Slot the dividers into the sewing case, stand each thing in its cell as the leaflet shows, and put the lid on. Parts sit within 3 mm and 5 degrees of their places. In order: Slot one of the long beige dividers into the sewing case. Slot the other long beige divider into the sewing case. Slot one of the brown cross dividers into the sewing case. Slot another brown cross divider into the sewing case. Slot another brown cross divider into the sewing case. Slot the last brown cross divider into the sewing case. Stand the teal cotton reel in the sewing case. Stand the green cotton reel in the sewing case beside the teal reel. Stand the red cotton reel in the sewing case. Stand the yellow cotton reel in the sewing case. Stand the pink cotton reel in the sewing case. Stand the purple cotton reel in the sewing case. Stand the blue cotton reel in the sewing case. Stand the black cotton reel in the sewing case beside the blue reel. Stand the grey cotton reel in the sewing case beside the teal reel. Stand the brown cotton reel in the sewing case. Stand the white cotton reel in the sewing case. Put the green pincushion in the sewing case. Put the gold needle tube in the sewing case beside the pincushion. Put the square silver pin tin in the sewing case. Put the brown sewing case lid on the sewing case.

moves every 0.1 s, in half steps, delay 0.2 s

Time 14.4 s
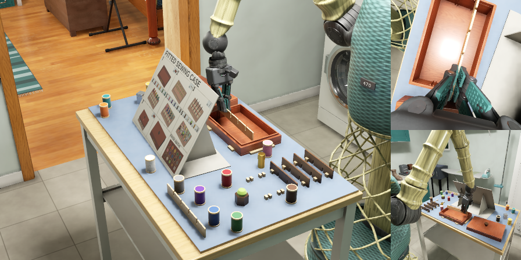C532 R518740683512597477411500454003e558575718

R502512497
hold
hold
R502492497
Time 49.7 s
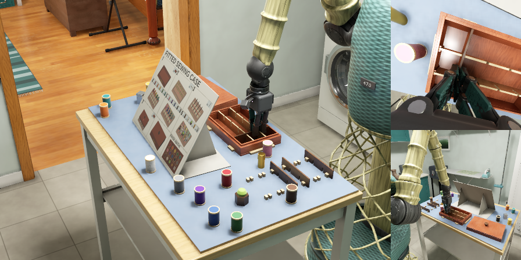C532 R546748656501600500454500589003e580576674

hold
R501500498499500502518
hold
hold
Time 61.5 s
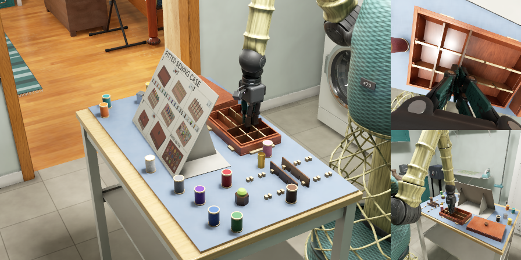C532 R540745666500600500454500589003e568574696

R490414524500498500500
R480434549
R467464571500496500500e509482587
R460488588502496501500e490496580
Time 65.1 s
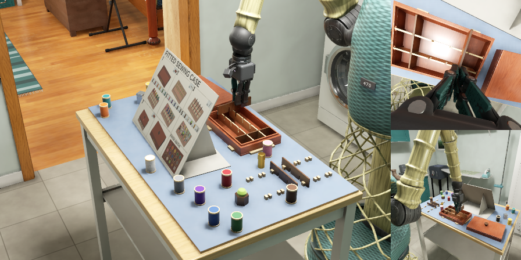C532 R534733681499600501452499588003e573567718

R524516447497502501500
R513518470
R504512489498502499500
R501504498
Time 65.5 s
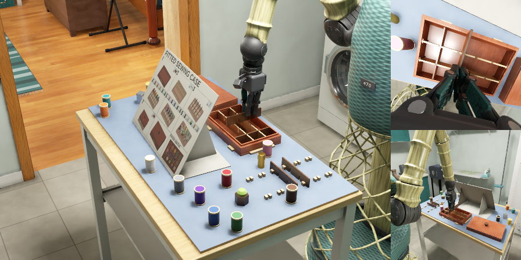C532 R540735667498600500454499589003e576568702

R500500500498500499500
hold
hold
hold
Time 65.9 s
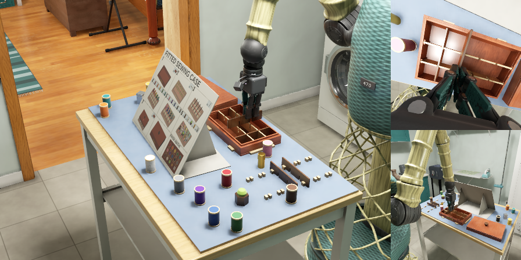C532 R540737666499600499454500589003e574569701

hold
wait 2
R500506500502500497500
R502510501504500493500
R500512500504500493500e474512505
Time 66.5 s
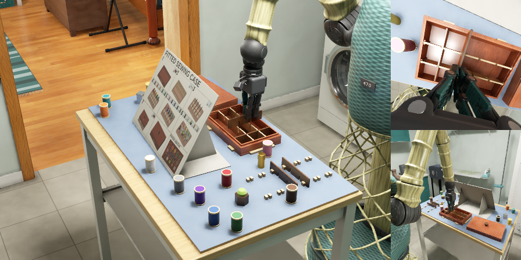C532 R540737666499600499454500589003e574569701

R498510499503500495500e475510506
R497506498e486506501
R497504498e496504495
R500508500498500503500
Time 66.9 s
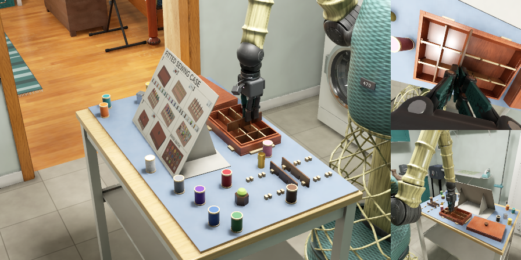C532 R540739666504600502454500589003e569571702

R503512499495500509500
R504514500495500509500
R503514502
R502514501
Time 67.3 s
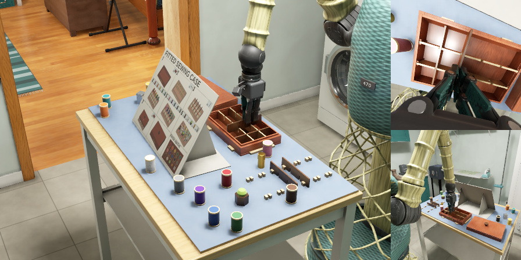C532 R540741666500600500454500589003e569572700

R500514500
R500510500
hold
hold
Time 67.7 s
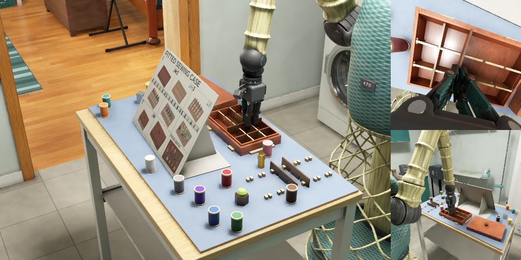C532 R540744666499600499454500589003e569573696

hold
R501508498
R501516498
R500518500
R500512500
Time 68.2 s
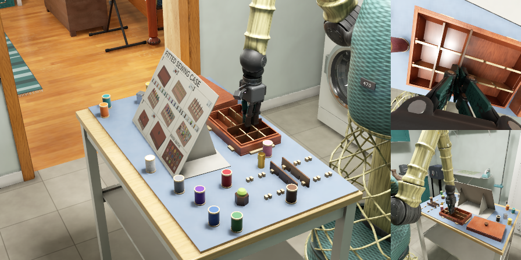C532 R540745666499600499454500589003e568574695

hold
hold
R500504500500500500518
hold
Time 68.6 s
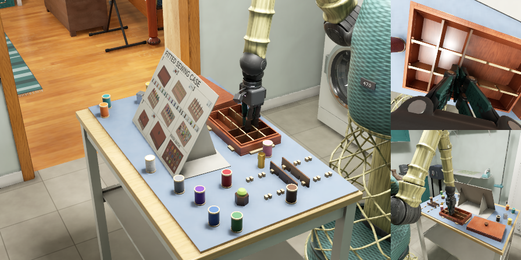C532 R540748666499600499454500589003e566575693

hold
hold
hold
hold
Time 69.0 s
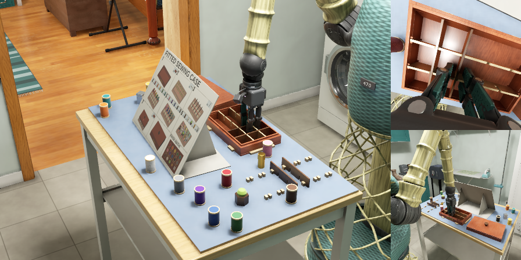C532 R540748666499600499454500589024e566576693

hold
hold
R501478498
R502458497500496500500
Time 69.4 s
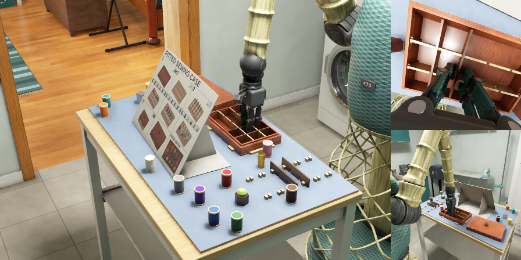C532 R540748666499600499454500589024e566576693

R509456484500484500500
R515468471500472500500
R517480459500466500500
R520490454500464500500
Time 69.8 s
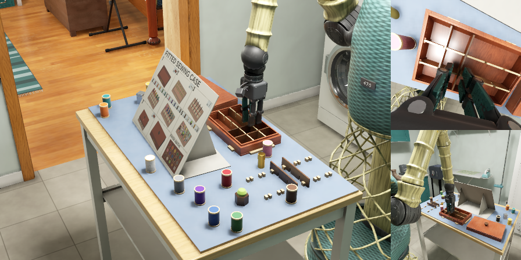C532 R542741664499600499447500585024e570572698

R521492452500462500500
R522494450500462500500
R521498452501464498500
R521500452501464498500
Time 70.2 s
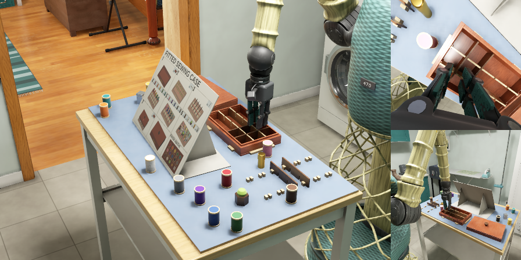C532 R546738654499600499426500567024e572571697

R520498451500464500500
R521498452500464500500
R522498450498464499500e482512492
R521500452498464499500e479512492
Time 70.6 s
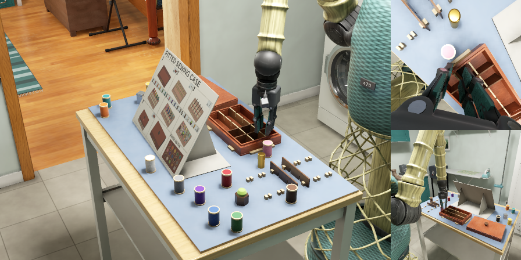C532 R550738643499600500410499544024e571572694

R520502454500464500500e484514488
R521500452500464500500e485514486
R522500450500464500500e485514486
R522500450500464500500e484516484
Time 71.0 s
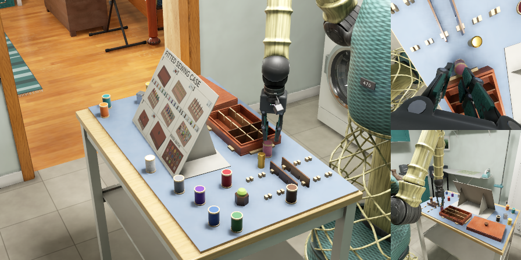C532 R555738633499600500402499517024e568575691

R521500452501464498500e484516484
R521500452499464497500e484518484
R521500452498464499500e482518483
R521500452500464500500e482520483
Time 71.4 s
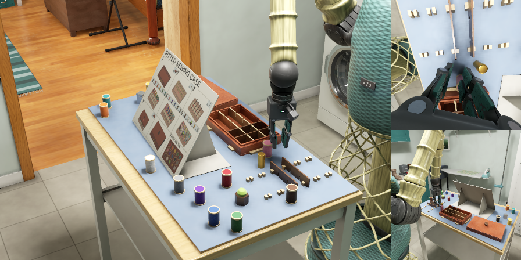C532 R560738622500600500401500490024e565578687

R521500452500464500500e482522480
R521502452500466500500e483520481
R519502460500476500500e488516481
R515500471500486500500
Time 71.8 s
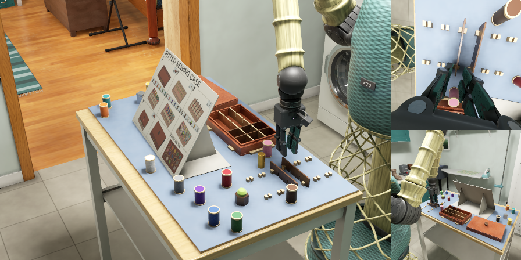C532 R564738612500600500407500463024e562582683

R507500483
hold
hold
hold
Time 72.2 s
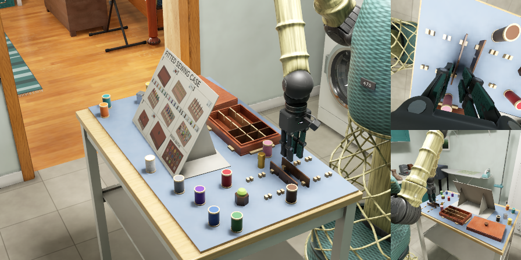C532 R567738606500600500411500454024e560585679

hold
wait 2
R502526501
R501550503
R499554502500498500500
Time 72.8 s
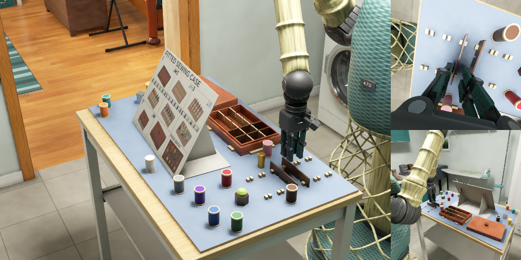C532 R567738606500600500411500454024e560585679

R500542500
R502522501
hold
hold
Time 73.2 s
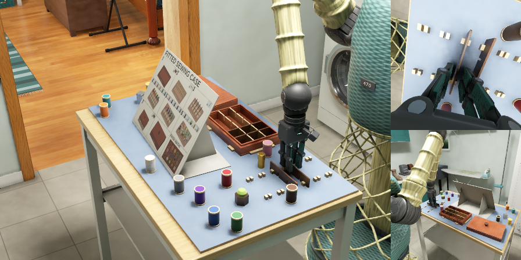C532 R566748606500600500411500454024e560590671

R500500500
R500500500500500500476
hold
hold
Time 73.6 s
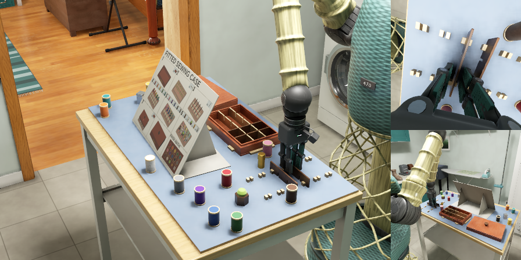C532 R567749607500600500411500454024e560590671

hold
hold
hold
R500478500
R499456502500504500500
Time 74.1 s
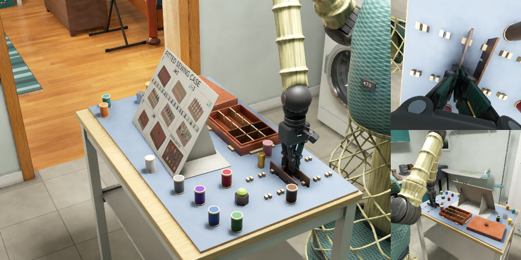C532 R567749607500600500411500454003e560590671

R495446513500516500500
R489448526500530500500
R481460540500536500500
R477472551500536500500
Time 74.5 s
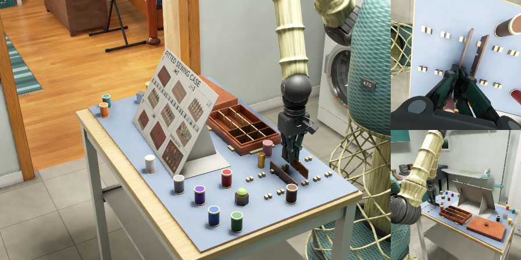C532 R566740609500600500408500461003e562586676

R475480557500536500500e510474546
R474484559500536500500
R473490558500536500500
R473492558502536501500
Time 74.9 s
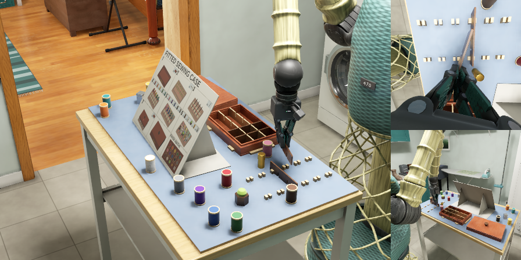C532 R561734620500600499401500488003e565578687

R474494559502536501500
R474498559502536501500
R474498559502536501500
R473498558500536500500
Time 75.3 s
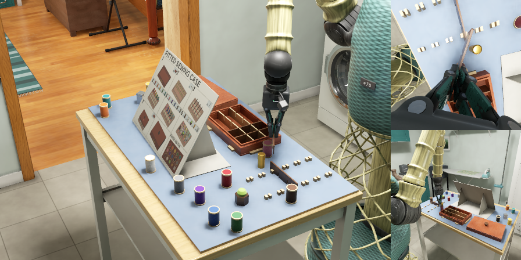C532 R555733633500600499401500516003e568574695

R473498558500536500500
R473500561502538501500
R473500561502538501500
R474500559502536501500
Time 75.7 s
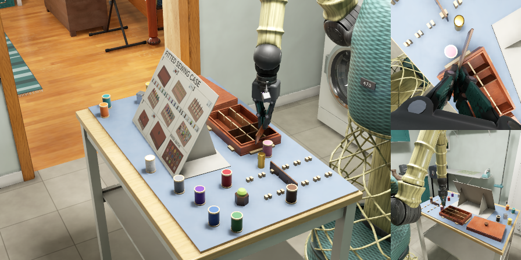C532 R549733646500600499410500543003e570571701

R474500559500536500500
R473502558500536500500
R472502560502536501500e499496525
R474502559502536501500e498496522
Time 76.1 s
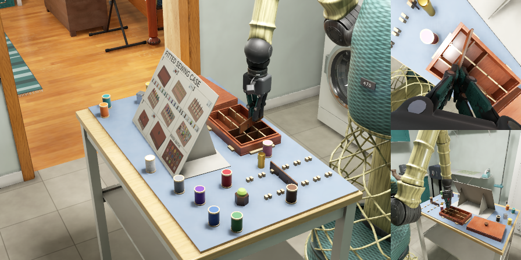C532 R543733659500600499425501566003e572569706

R475504557502536501500e500498516
R475508555502534501500e498500508
R481514540500524500500e493504500
R490516524500512500500e491506492
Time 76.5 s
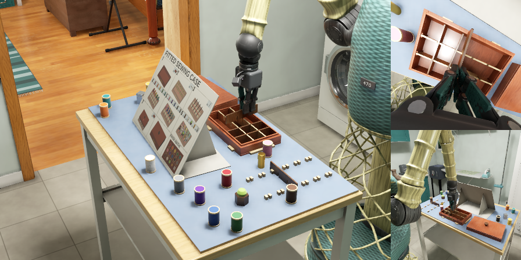C532 R537734672500600500446500584003e571568712

R497510512502504501500e496504491
hold
hold
hold
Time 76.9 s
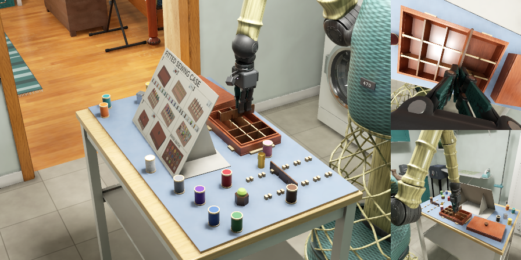C532 R535737677500600500454500589003e569569712

hold
hold
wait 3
R501506498502502497500
R499510497502502492500
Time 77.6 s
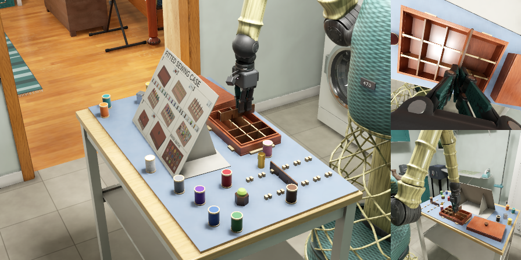C532 R535737677500600500454500589003e570569711

R497510498503500490500
R497510501504500493500
R498506499
R498504496
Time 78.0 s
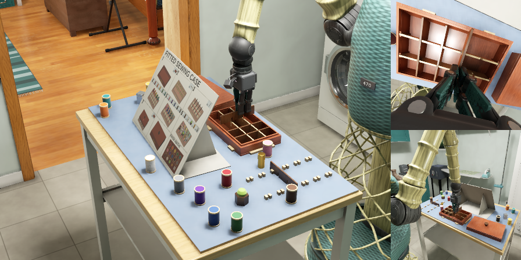C532 R534739677505600502454501589003e566571712

R499508497497500505500
R502512501495500509500
R504514500496500507500
R504514500498500503500
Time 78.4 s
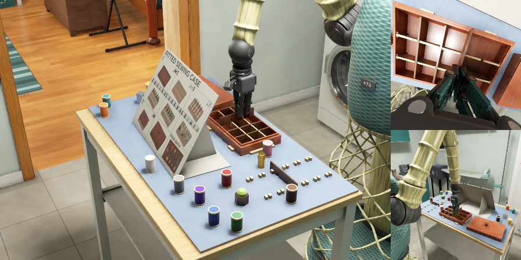C532 R534740677503600501454500589003e564572710

R502516501
R502514501
R500508500
R500502500
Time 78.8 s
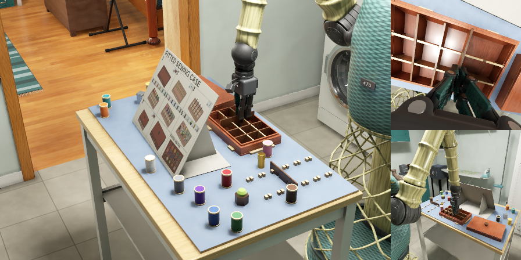C532 R535744677501600500454501589003e564573707

hold
hold
R500508500
R501518498
R501518498
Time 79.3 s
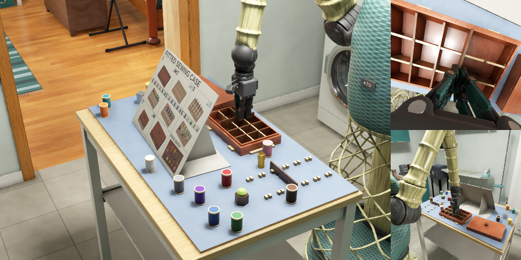C532 R535745677501600500454501589003e563574706

R500512500
hold
R502502501
hold
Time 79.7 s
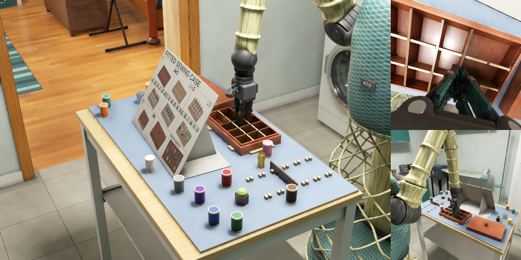C532 R535748677501600500454500589003e561576703

hold
R501500498500500500518
hold
R500500500
hold
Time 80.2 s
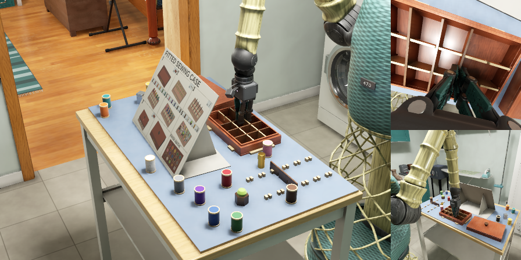C532 R535748677501600500454500589011e561576703

hold
hold
R500478500
R502458497500496500500
R508456479499484502500
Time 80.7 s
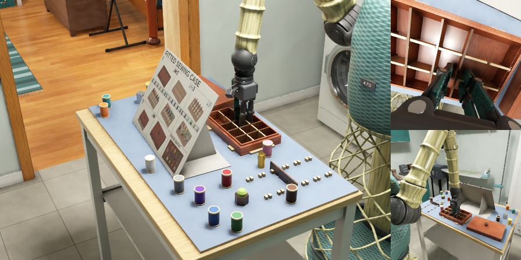C532 R535748677501600500454500589024e561576703

R513468459500470500500
R515480444500464500500
R516488437500464500500
R518492438500464500500
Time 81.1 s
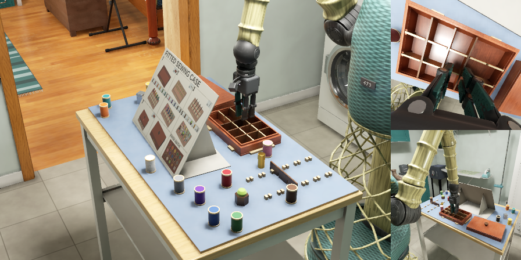C532 R536740673500600500444500583024e566571707

R518496438500464500500
R518498438500464500500
R518498438498464499500
R519498439498464499500
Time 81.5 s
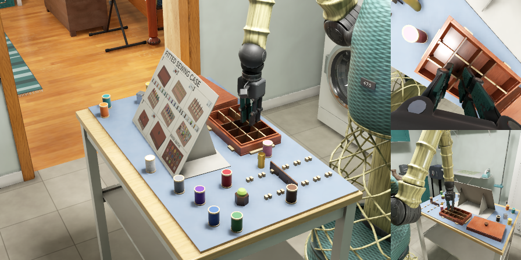C532 R540738659500600500423500564024e567572703

R517498440500464500500e483514485
R518500438500464500500e481516484
R518500438498464499500e482516483
R518500438498464499500e484516479
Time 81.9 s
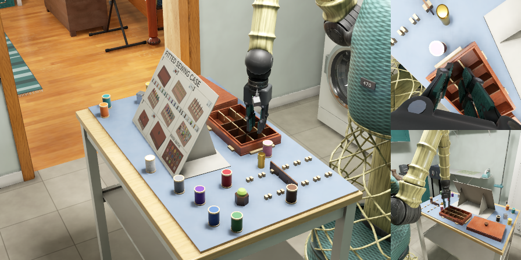C532 R544737646500600501409500541024e565574698

R518500441500464500500e484518479
R518500438500464500500e483520481
R518500438498464499500e482520480
R517500440498464499500e481520477
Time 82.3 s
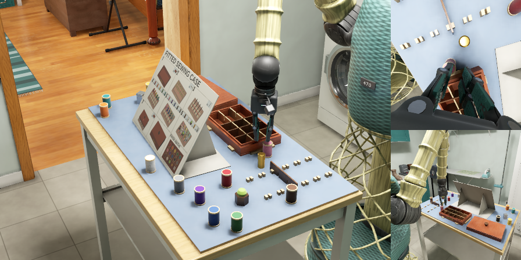C532 R548737632500600501401500514024e562578694

R517500440500464500500e482522475
R519502439500464500500
R520502438498464499500
R518500438498464499500
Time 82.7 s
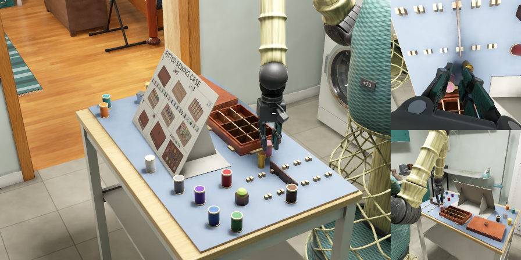C532 R551737619500600501401500486024e558582688

R517500443500466500500
R514500453500476500500
R511502465498486499500
R506500482
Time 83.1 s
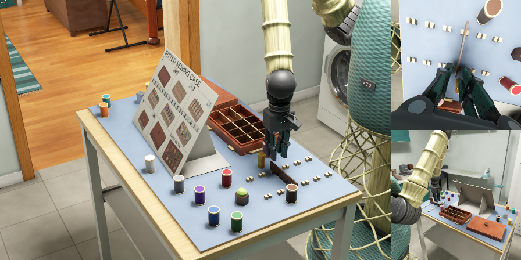C532 R555738606500600501408500460024e555588682

hold
hold
hold
hold
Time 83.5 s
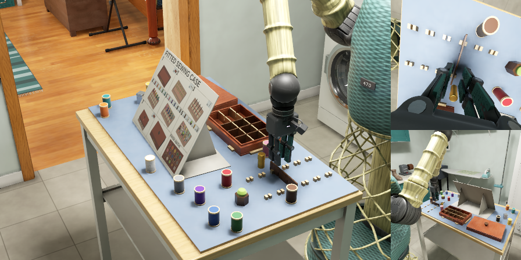C532 R557738601500600500411500455024e554590680

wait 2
R502526501
R501552503501498503500
R502558501
R501544498500500500500
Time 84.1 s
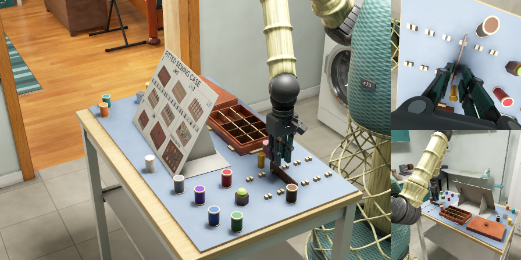C532 R557740601500600500411500455024e554590679

R500522500
R499506502
hold
hold
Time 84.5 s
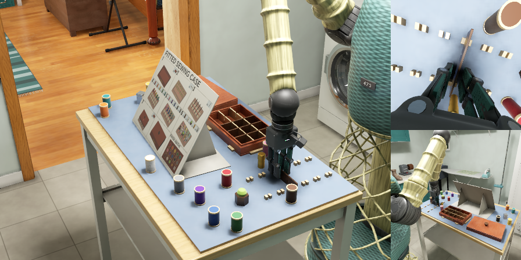C532 R557749601500600500411500454024e554595672

hold
hold
R502500501500500500476
hold
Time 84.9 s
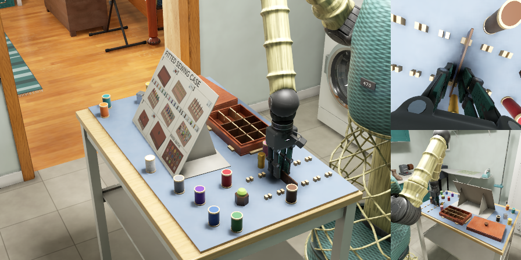C532 R557749601500600500411500454024e554595672

hold
hold
hold
hold
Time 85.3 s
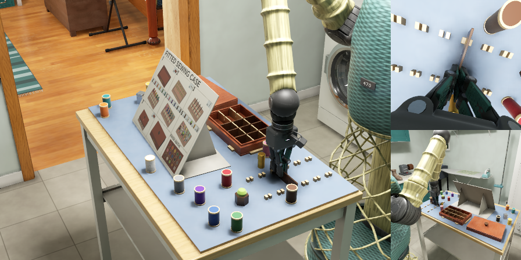C532 R557750602500600500411500454003e554595672

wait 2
R500478500
R499456502500502500500e499480534
R494444518500516500500e505468547
R488446537500530500500
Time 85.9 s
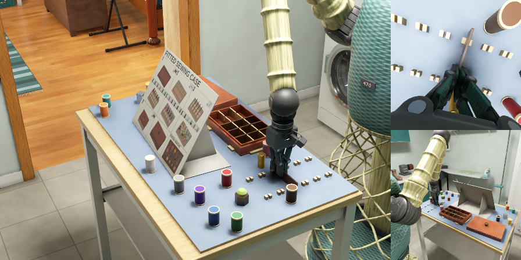C532 R557748601500600500411500454003e554594673

R482458554500536500500
R480472565500536500500
R479482571500536500500
R478486573503536499500
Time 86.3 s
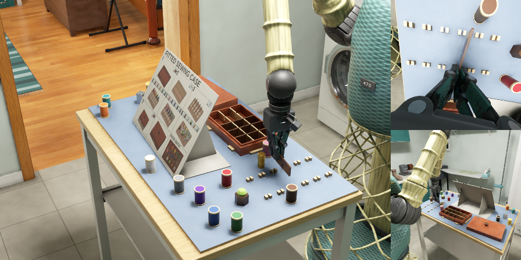C532 R554737609500600500404500471003e557585684

R476490572503538499500
R476492572502538501500
R478496573502536501500
R478498573500536500500e510482538
